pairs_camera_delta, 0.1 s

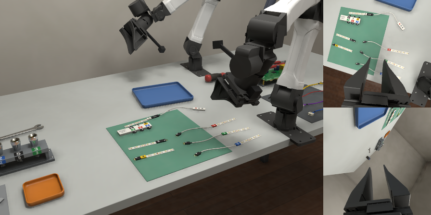R -113 -231 1309, -41 64 -65, 63 -31 -71, 34. L 161 -34 925, -37 67 65, 83 -8 55, 34. Camera 520, -2 -90 -44

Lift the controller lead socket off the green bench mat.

R: position x=+3 y=+11 z=-23 rotation rx=+8.5 ry=-15.9 rz=+10.2 | L: position x=-28 y=-6 z=+27 rotation rx=-9.4 ry=+15.3 rz=+3.5 grip=+1
